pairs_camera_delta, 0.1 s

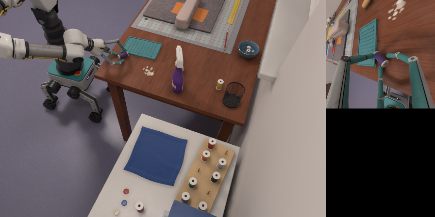R -220 -284 1341, 58 5 81, -59 72 37, 43, tips 0 -28 200, 24 13 200, -24 13 200. Base. Camera 971, 1 -55 -84

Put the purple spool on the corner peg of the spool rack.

position x=+0 y=+0 z=+1 grip=-11 thumb thumb_x=+0 thumb_y=+6 thumb_z=+0 index index_x=-5 index_y=-2 index_z=+0 middle middle_x=+5 middle_y=-2 middle_z=+0
